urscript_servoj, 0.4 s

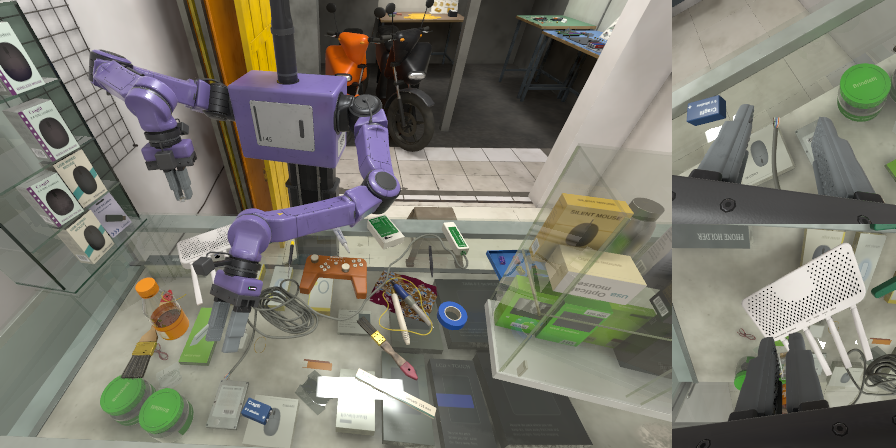R joints 128 41 71 107 -37 -98 66, 483 -120 1172, 15 8 -99, -43 91 0, 11. L joints 71 22 114 73 -127 -73 -139, 752 105 1065, 78 -4 -63, -34 -87 -36, 50. Torso joints 814. Base. Camera 972 384 1608, -72 -19 -67, -24 97 -1
servoj([2.2272, 0.7154, 1.2448, 1.8590, -0.6535, -1.7026, 1.1474]) # right
rq_move(226) # right
servoj([1.2383, 0.3879, 1.9873, 1.2755, -2.2228, -1.2823, -2.4330]) # left
rq_move(118) # left
set_torso([0.814])
set_base([0.000, 0.000, 0.0000])

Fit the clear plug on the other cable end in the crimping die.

servoj([2.2267, 0.7151, 1.2449, 1.8581, -0.6532, -1.7026, 1.1469]) # right
rq_move(255) # right
servoj([1.2329, 0.3851, 1.9786, 1.2630, -2.2445, -1.2500, -2.4408]) # left
